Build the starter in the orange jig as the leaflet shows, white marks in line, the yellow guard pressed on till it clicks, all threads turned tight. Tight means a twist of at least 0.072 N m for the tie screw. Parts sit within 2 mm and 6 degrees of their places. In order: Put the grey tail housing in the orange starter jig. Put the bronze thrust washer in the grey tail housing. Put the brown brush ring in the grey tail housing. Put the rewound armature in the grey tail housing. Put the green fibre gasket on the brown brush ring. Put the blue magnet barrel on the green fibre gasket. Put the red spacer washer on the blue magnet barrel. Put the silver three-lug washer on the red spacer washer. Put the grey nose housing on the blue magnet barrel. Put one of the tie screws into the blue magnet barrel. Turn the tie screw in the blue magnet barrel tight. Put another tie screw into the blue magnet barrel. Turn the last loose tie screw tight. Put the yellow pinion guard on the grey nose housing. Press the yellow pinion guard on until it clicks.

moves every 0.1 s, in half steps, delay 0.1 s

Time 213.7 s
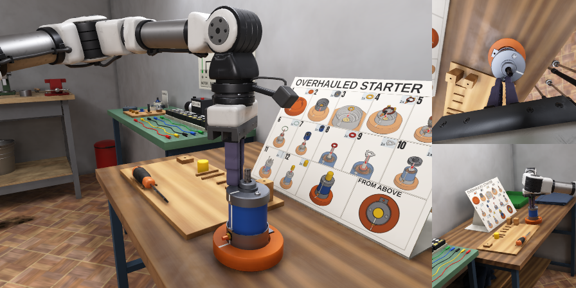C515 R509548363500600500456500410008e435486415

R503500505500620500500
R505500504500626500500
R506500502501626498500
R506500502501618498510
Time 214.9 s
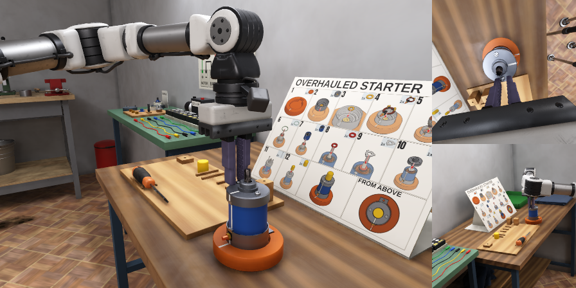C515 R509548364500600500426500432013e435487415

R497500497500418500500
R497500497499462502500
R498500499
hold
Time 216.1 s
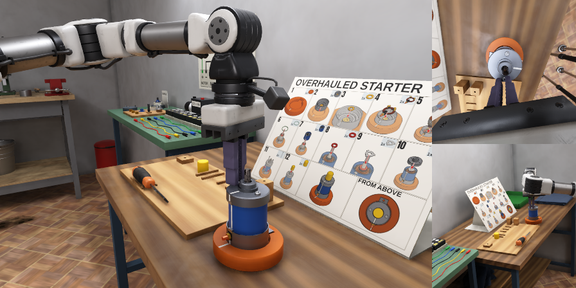C515 R509548364500600500424500435008e435488416

R506500502501626498500
R506500502501618498510
R503500500501580498505
R500498500500530500500
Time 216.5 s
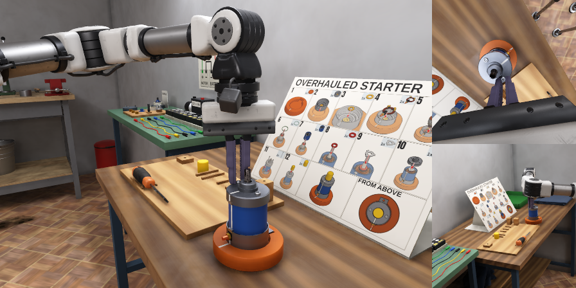C515 R510548364500600500400501508018e436491416

R497498500500462500500
R496500499499410502500e497494500
R494502498499382502500
R494500498499376502500
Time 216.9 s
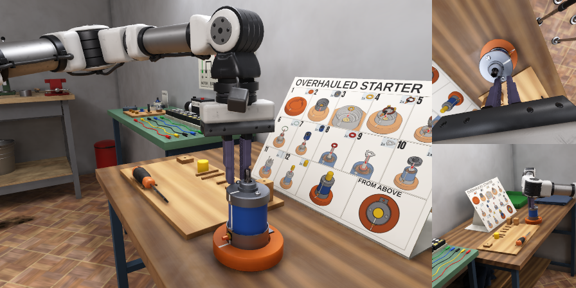C515 R510548364500600500413500450013e435490416

R495500496500374500500
R495500493500382500487
R497500495500420500500
R498500499499470502500
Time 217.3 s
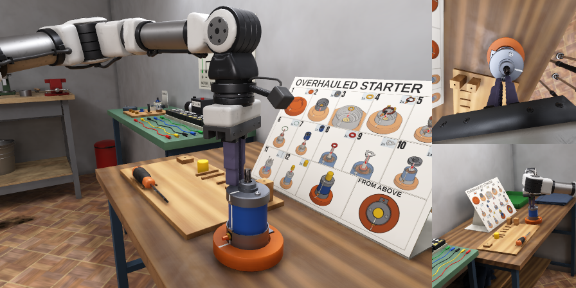C515 R509548363501600500462501408008e435485415

R502500501500538500500
R502500504500590500500
R505500504500620500500
R505500504500624500500
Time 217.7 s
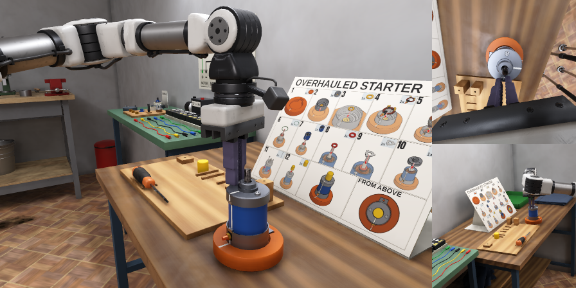C515 R509548364500600500424500436008e435488416

R506500502501626498500
R506500500501618498510
R503500500500580500505
R501500498500530500500
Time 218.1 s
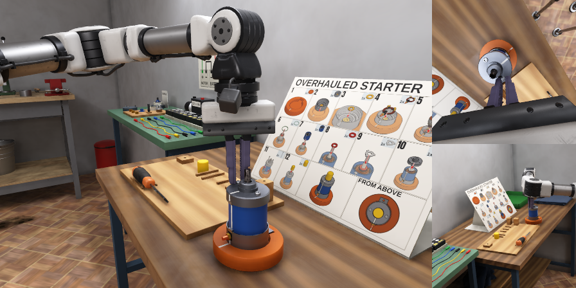C515 R511548364500600500400500508008e436491416

R496500499499462502500
R493500499499410502500e497492500
R493500499499380502500
R494500498500374500500
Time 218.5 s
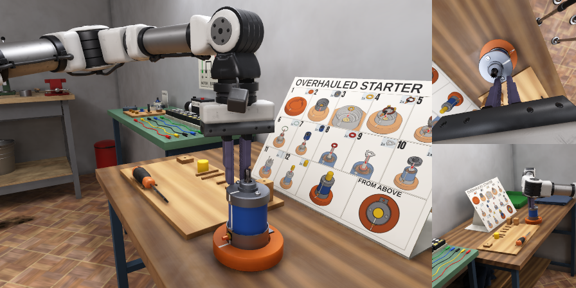C515 R510548364500600500409500459013e435489416

R495500496500374500500
R497500495499382502487
R498500496499420502500
R500500497500470500500
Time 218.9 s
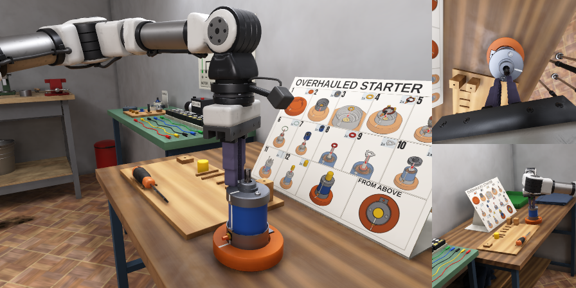C515 R509548363500600500462500408013e435485415

R502498501501538498500
R503498505501590498500
R505500507500620500500
R505502504500624500500
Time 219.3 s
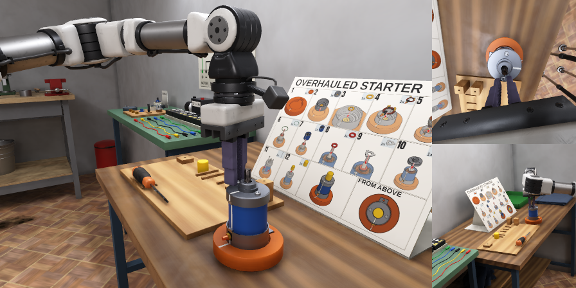C515 R509548364500600500424500435013e435488416

R506500502500626500500e507526501
R506500502501618498503
R503500500501580498500
R500500500500530500500
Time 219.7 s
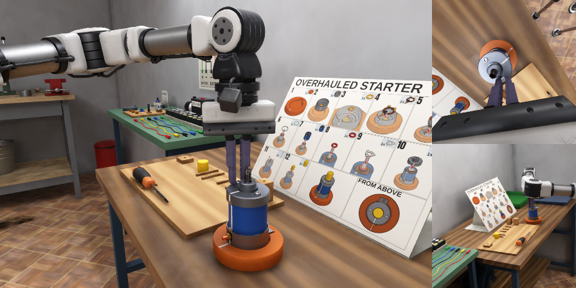C515 R511548364501600500400501506008e436492416

R496500499499462502500
R496500499499410502500
R494500498500380500500
R493500496502374501500
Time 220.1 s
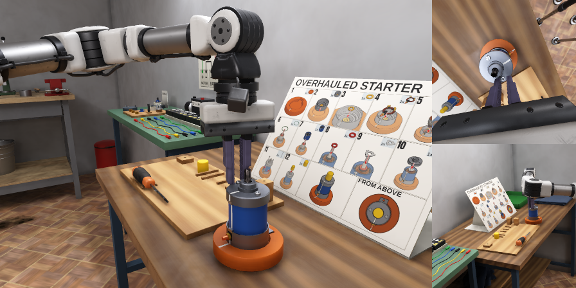C515 R510548364500600500414500449013e435489416

R494500495499374502500
R497500495499382502487
R497500497500420500500
R498500499500470500500
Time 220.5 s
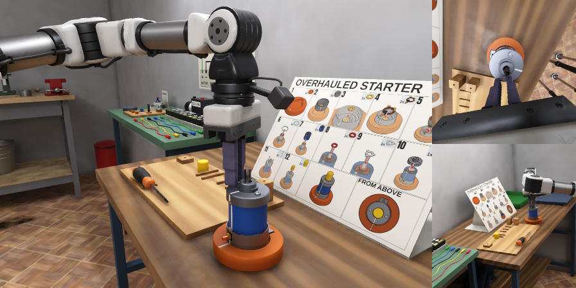C515 R509548363500600500462500407009e435485415

R502500501500538500500e500514503
R503498503500592500500
R505498504500620500500
R505498504500626500500
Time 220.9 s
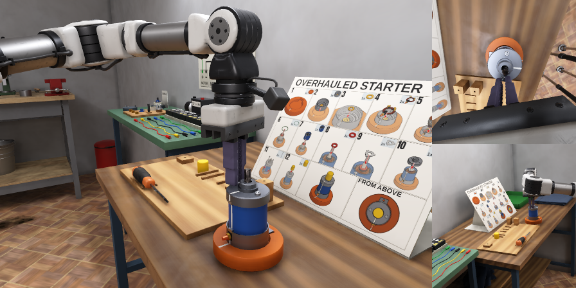C515 R510548364500600500417500444008e435488416

R506498502501626498500
R506498500501618498510
R503498500500580500505
R501498498500530500500
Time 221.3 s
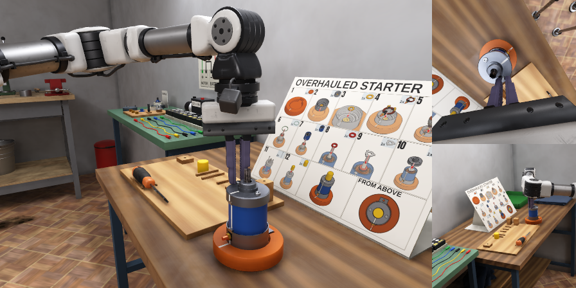C515 R511548364500600500400500508010e436491416

R496500499499462502500
R493500499499410502500
R493502499499380502500
R494500498500374500500e494486500
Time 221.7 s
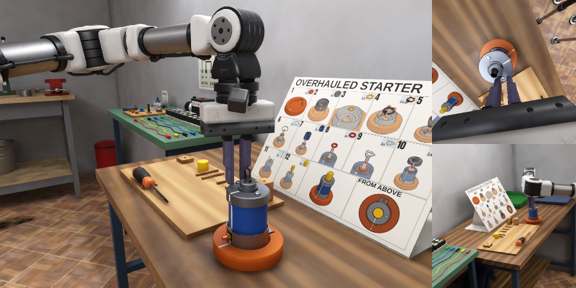C515 R509548364500600500414500449013e435489416

R495500496500374500500
R497500495500382500487
R498500496500420500500
R498500496500464500500
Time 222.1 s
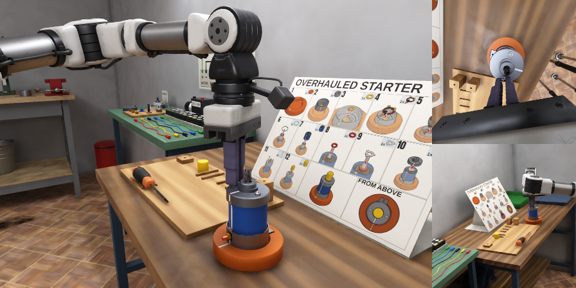C515 R509548363500600501462500407008e435486415

R498500499498490499500
hold
hold
R502500501502550501500
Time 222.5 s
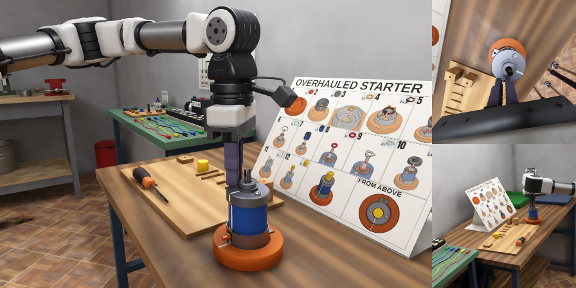C515 R509548363501600500466500406008e435486415

R505500504502598501500
R506500505502624501500
R507500504500626500500
R507498501500626500500
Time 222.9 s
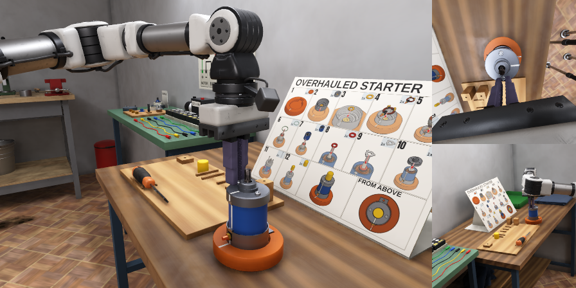C515 R510548364500600500411500454008e435489415

R507498501500618500510
R506500500500580500505
R501500498500530500500
R498498499500462500500
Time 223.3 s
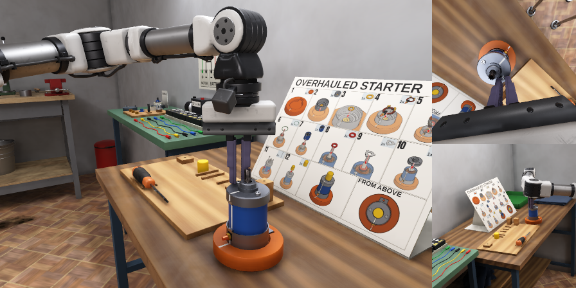C515 R511548364500600500400500508017e436491415

R494500500500408500500
R493500499500380500500e492490503
R493500496500376500500
R494500495497376500500
